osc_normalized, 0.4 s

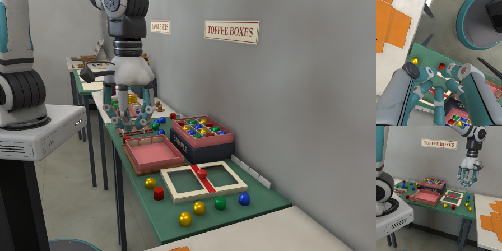R 461 -202 261, 0 0 -100, 0 100 0, 23, tips 0 -20 146, 19 -6 146, 11 16 146, -12 16 146, -19 -6 146. Base. Camera 631 -783 473, -6 94 -34, 100 8 3

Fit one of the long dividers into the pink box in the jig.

[0.121, 0.098, -0.001, 0.021, -0.052, 0.014, 0.70, 0.000, 0.000, 0.000, 0.000, 0.000, 0.000, 0.000, 0.000, 0.000, 0.000, 0.000, 0.000, 0.000, 0.000, 0.000, 0.000, 0.000, 0.000]
